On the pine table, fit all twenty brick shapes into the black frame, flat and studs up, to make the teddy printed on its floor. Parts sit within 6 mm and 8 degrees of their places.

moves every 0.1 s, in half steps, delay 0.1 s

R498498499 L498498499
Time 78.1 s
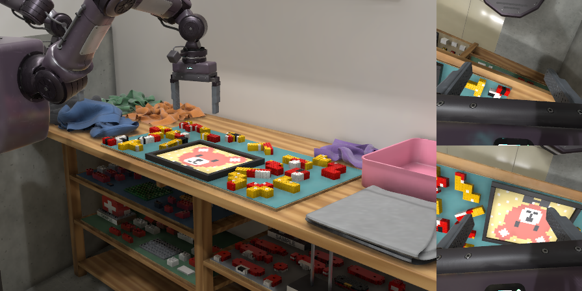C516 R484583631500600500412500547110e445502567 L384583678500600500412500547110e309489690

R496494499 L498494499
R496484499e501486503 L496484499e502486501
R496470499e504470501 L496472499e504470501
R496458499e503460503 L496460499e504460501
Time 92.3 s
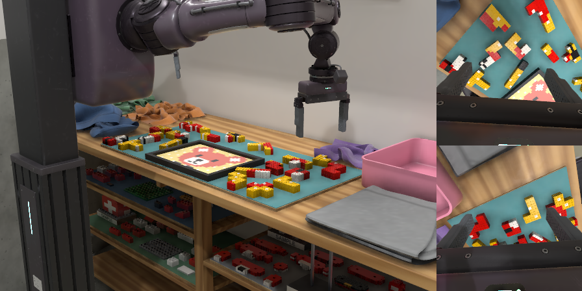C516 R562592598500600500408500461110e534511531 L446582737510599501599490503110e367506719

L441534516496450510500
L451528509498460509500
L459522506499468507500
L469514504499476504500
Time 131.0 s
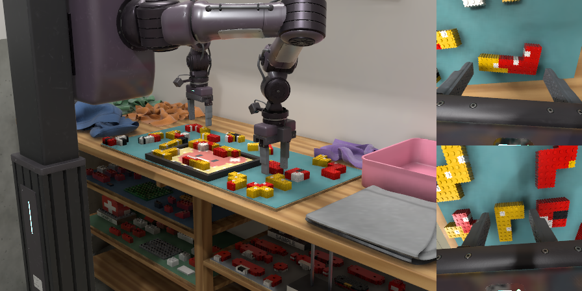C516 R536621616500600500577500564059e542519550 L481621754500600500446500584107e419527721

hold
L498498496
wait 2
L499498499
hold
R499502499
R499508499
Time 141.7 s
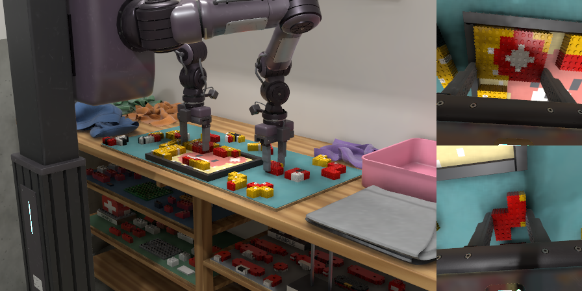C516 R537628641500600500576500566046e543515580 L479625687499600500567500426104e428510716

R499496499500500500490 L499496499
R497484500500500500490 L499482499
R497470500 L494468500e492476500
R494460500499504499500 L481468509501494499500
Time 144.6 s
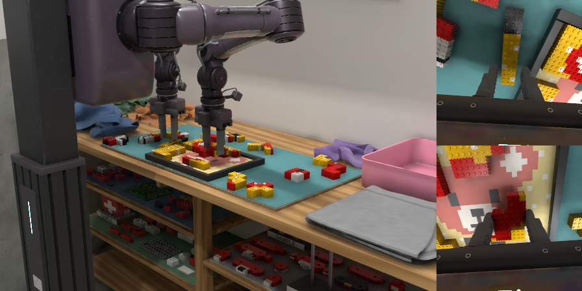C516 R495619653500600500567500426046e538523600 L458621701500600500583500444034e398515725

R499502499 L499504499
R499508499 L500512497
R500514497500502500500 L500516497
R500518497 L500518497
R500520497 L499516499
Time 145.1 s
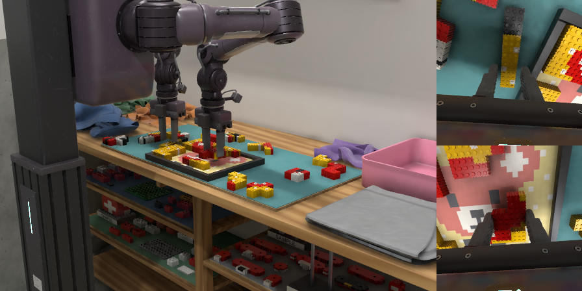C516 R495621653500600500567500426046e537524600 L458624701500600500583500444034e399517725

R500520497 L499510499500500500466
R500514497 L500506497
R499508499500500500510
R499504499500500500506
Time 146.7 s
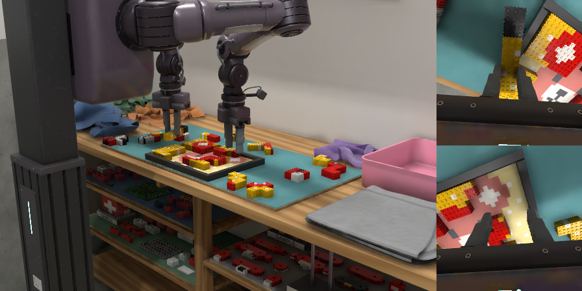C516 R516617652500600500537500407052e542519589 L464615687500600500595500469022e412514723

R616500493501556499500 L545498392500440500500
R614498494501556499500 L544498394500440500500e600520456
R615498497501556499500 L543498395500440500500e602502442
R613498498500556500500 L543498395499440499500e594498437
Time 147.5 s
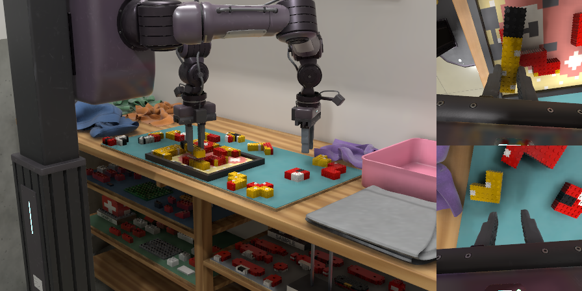C516 R567619651499600500454500411034e542523587 L484616641500600500584500554022e452519697

R543508501499522499500 L515508460499474499500
R520502502499512499500 L505504480
hold
L496498499500500500500
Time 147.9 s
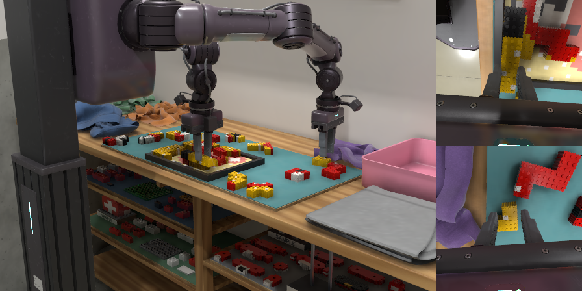C516 R576621651499600500441499419034e541525591 L488618634500600500574500567022e455522693

hold
R497498497
hold
L497500503
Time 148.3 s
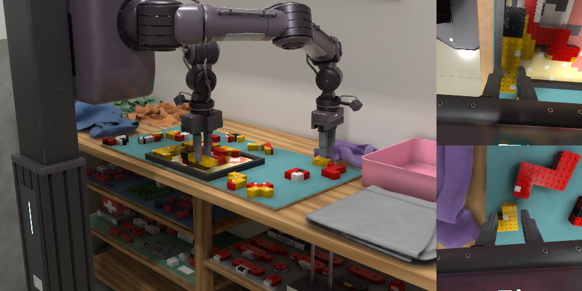C516 R576621650500600500441500419034e541525590 L488618633500600500574500567022e455522693

L496500504
hold
hold
hold
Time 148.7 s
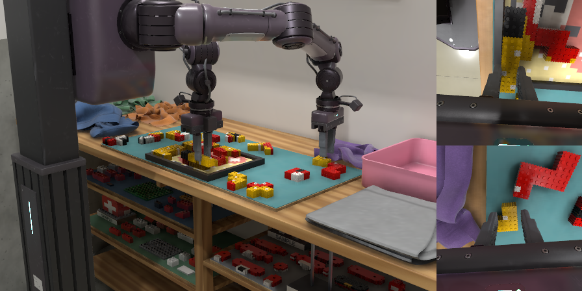C516 R576621650500600500441500419034e541525590 L488618634500600500574500567022e455522694

R499504499 L497502500501498499500
R499512499 L496508502
R496516499 L496514502500498500500
R496516499 L497518500
R497514500 L499518499
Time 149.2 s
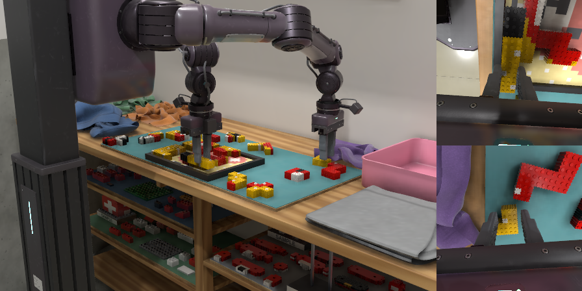C516 R576624650500600500441500419034e541526591 L487620634500600500573500568022e455523693

R496510499501500499466 L497518500
R496504499 L497514500
R497500497500500500500 L499508499500500500510
R497498500 L499502499500500500506
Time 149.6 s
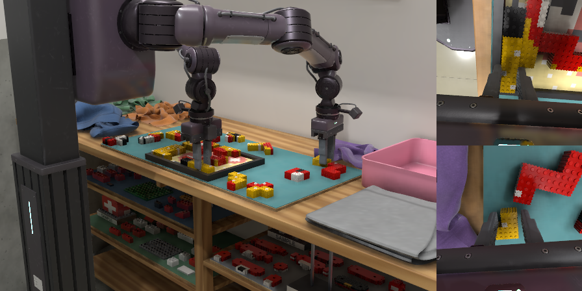C516 R576627650500600500441500419034e541528591 L487625634500600500573500568022e455526693

L497500500
hold
hold
hold
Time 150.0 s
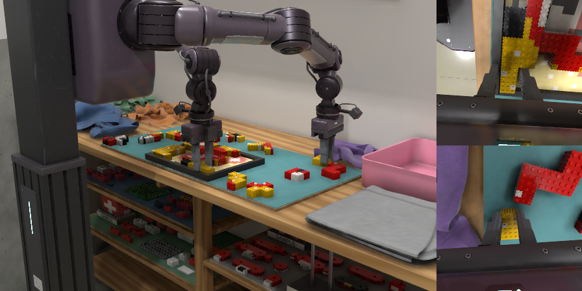C516 R576627650500600500441500419022e541528591 L487625634500600500573500568028e455526693

R496496499 L497496500
R496484499 L497480500
R496468499 L497466503
R493458499500498500500 L496468513500494500500
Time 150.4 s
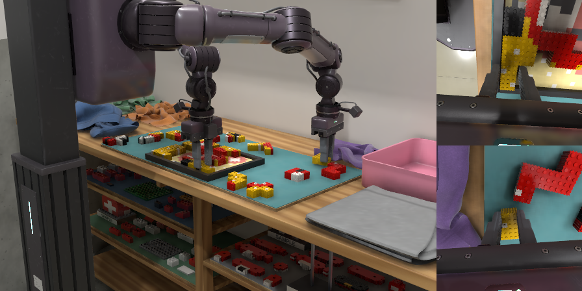C516 R576623650500600500441500419022e541526590 L487621634500600500573500568028e455524693

R486456498500494500500 L498476528500486500500
R466462493500482500500 L501486555500472500500e475486536
R440472488499470499500 L500494579500460500500
R410484485499456499500e509478464 L498498596500452500500
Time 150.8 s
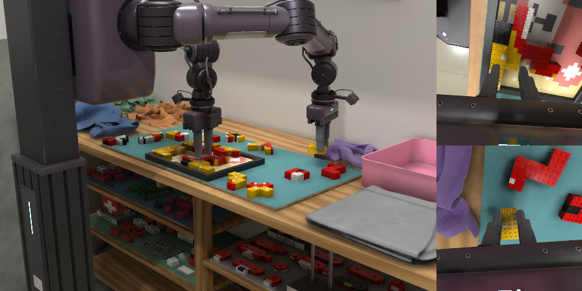C516 R568616649500600500453500412022e543521584 L488618646500600500558500582028e449521701

R390490483499444501500 L499500608500446500540
R382496481499440501500 L500500612501444499540
R380498479500440500500 L502498613501444499540
R382498478501440501500 L502498613500444500540
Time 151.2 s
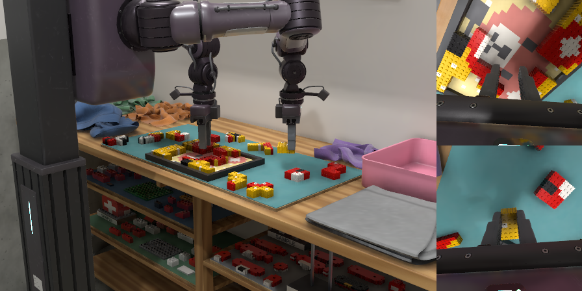C516 R547615646501600500490500401022e544518578 L488618667500600500524500597028e438522711

R382498481500438503500e499492504 L501500610500444500540
R383500482499438501500 L501500610500444500535
R385502480497440500500 L502500613500442500500
R392508482499446501500 L502500613500442500500e479476511
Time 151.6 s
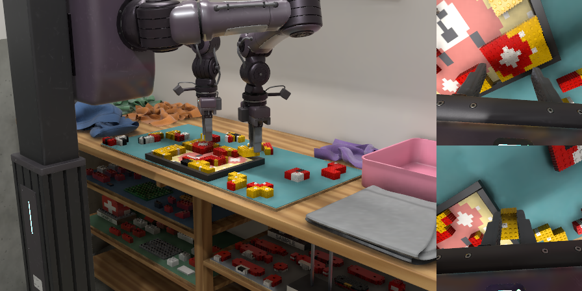C516 R518615641500600500542500409022e544517578 L489618696500600500474500597075e424523719

R404514483500452500500 L501500610501444499500
R429514486500464500500 L504506602503450500500
R453510492501476501500 L501516588501456501500
R476504494501488501500 L503514565500466500500
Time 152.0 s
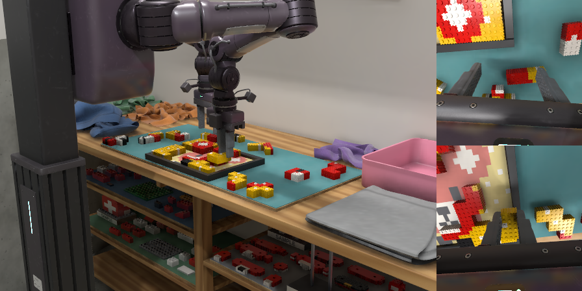C516 R501618638500600500566500425022e543519585 L490620719499600500439500579082e422522720

R493500496 L502508542501478499500
L499502518501488499500
hold
L499498499
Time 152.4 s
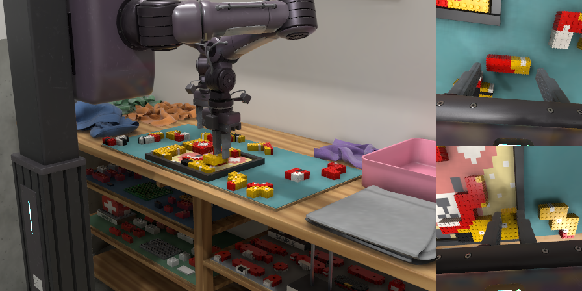C516 R501618638500600500568500426022e543519585 L490621725500600500430500572082e422523720

hold
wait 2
L498498496
R500500497 L500498494
hold
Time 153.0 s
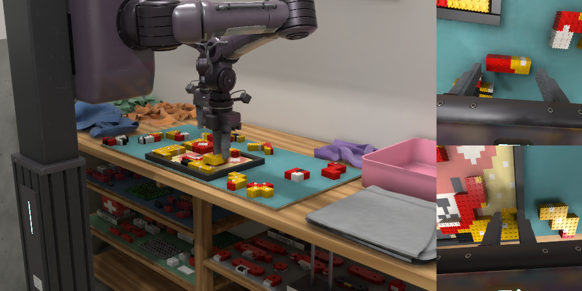C516 R501618638500600500567500426022e543519585 L490621725500600500430500572082e422523720

hold
hold
R500504500 L497504497
R500508500 L498512496
R500514500 L497516497
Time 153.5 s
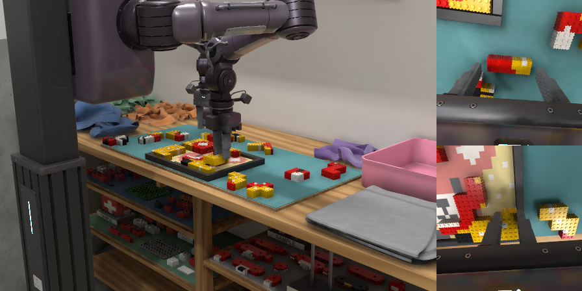C516 R501619638500600500567500426022e543520585 L490622724500600500430500572082e422524720

R500518500500498500500 L499516499
R499520499 L499516499
R497518497500500500500 L499512499500500500460
R499514499 L499504499500500500460
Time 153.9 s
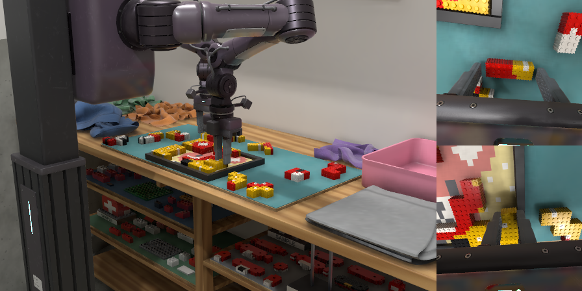C516 R501623638500600500568500427022e542522586 L490626724500600500430500572082e423526719

R499508499500500500510 L499500499500500500460
R499504499500500500506
L499500499500500500460
L499500499500500500490
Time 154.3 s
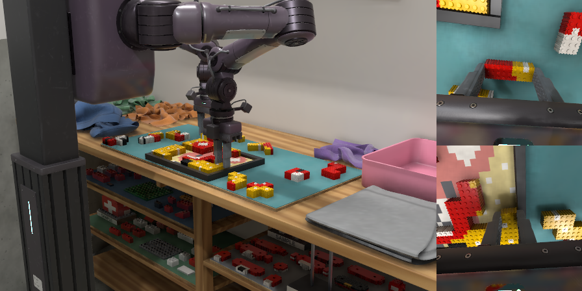C516 R501625638500600500568500426022e542523586 L490627724500600500430500572070e423526719

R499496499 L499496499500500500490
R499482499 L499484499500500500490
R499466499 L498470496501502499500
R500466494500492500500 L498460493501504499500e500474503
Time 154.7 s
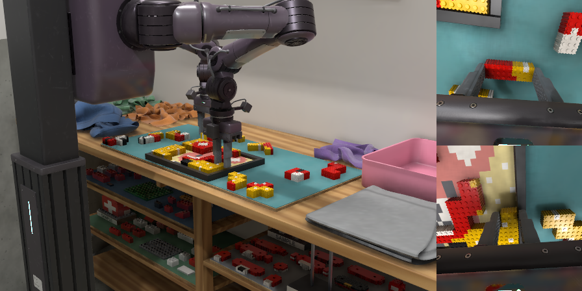C516 R501622638500600500568500427028e542521586 L490625724500600500431500572070e422525720

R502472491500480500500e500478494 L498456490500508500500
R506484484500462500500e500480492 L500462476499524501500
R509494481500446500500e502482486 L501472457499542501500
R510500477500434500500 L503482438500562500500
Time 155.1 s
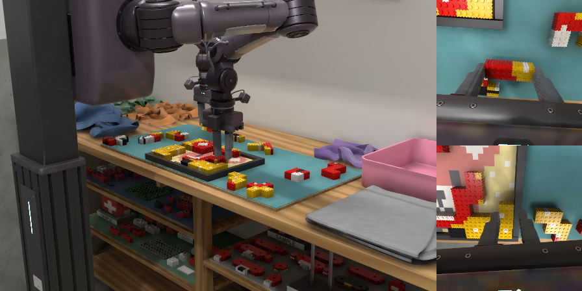C516 R502618636500600500579500439028e543518584 L490617722500600500438500578071e422520720

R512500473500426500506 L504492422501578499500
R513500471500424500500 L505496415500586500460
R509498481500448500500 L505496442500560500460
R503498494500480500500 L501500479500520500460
